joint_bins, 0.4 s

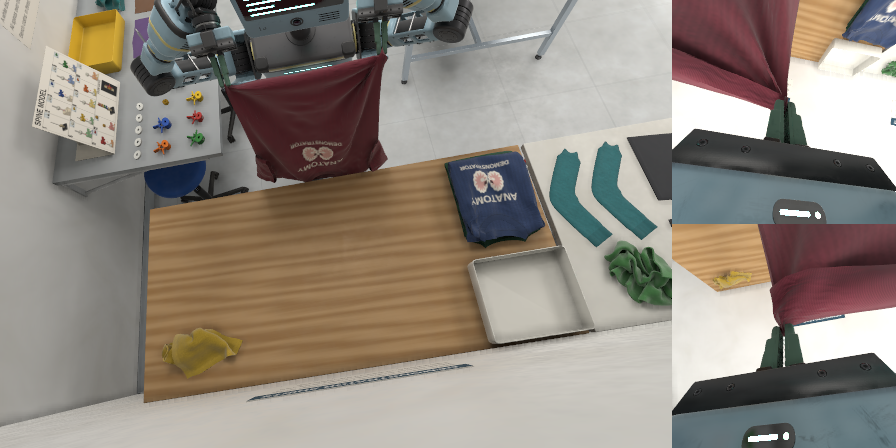R joints 156 43 -56 110 89 -113 61, 410 -212 557, 80 6 -59, -9 100 -2, 5. L joints 156 41 -54 108 89 -115 61, 406 213 566, 80 -6 -60, 8 100 0, 3. Torso joints 394. Base. Camera 1107 53 1270, -33 -4 -94, 14 99 -9

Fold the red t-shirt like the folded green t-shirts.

119 141 110 148 157 135 146 15 123 140 109 143 159 135 143 0 127 128 128 128
